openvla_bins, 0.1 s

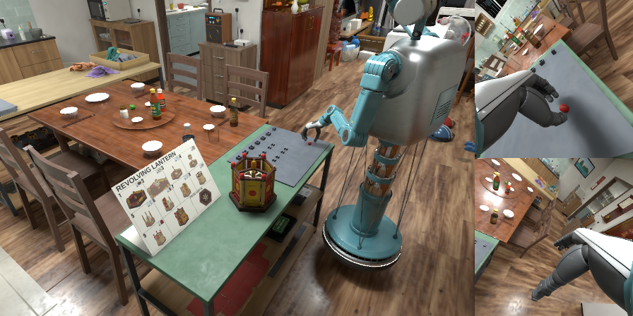R 587 -775 1583, 1 83 55, -62 -43 66, 96, tips 15 -12 123, 21 106 124, 4 106 125. L 428 -112 1748, 0 83 56, 90 24 -36, 37, tips 15 -21 125, 21 -73 126, 4 -73 125. Base. Camera 927, 0 -83 -55

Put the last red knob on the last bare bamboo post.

128 128 128 128 128 128 255 128 128 128 128 128 128 128 128 128 128 130 130 128 128 128 97 128 127 128 128 129 128 128 128 128 128 128 128
